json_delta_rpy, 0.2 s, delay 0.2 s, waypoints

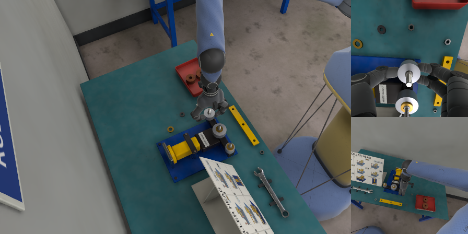R 626 -242 74, 0 0 -100, -100 -6 0, 36, tips 0 -33 159, 15 26 160, -15 25 160. Base. Camera 909 352 1182, -11 -50 -86, -93 35 -8

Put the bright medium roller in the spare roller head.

{"arm": {"position": {"x": 0.3, "y": 0.1, "z": 3.0}, "rotation": {"roll": 0.0, "pitch": -0.1, "yaw": 0.0}, "grip": 0.23, "thumb": {"thumb_x": 0.0, "thumb_y": -1.1, "thumb_z": -0.5}}}
